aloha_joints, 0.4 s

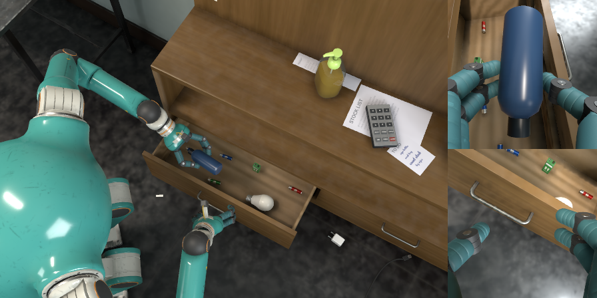R joints 63 43 -45 122 29 -64 79, 476 11 323, 32 54 -78, 95 -21 24, 70, tips 0 -44 145, 12 43 147, -12 43 147. L joints 20 59 -10 131 -141 35 -97, 462 196 336, 54 -52 -66, -75 -65 -10, 36, tips 0 26 145, 12 -28 146, -12 -25 146. Torso joints 53. Camera 454 -391 1737, 6 40 -92, 98 -21 -3
[0.355, 1.030, -0.170, 2.280, -2.454, 0.619, -1.697, 0.28, 0.000, 0.026, 0.145, 0.012, -0.028, 0.146, -0.012, -0.025, 0.146, 1.097, 0.745, -0.792, 2.136, 0.509, -1.116, 1.388, 0.55, 0.000, -0.044, 0.145, 0.012, 0.043, 0.147, -0.012, 0.043, 0.147, 0.053]

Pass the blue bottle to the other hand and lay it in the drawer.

[0.375, 0.822, -0.120, 2.194, -2.571, 0.755, -1.535, 0.17, 0.000, 0.004, 0.137, 0.012, -0.010, 0.141, -0.012, -0.008, 0.141, 0.952, 0.666, -0.792, 1.900, 0.347, -0.875, 1.436, 0.56, 0.000, -0.045, 0.145, 0.012, 0.043, 0.147, -0.012, 0.043, 0.147, 0.054]
